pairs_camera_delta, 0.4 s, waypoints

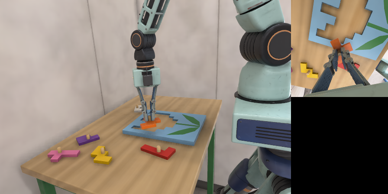R 14 70 737, 8 96 29, 99 -11 9, 12. Base. Camera 1196, -8 -95 -29

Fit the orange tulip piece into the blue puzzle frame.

position x=+19 y=+1 z=+43 rotation rx=+3.0 ry=+31.8 rz=+9.3 grip=-5 | base forward=+0 left=+0 turn_left=+0.0
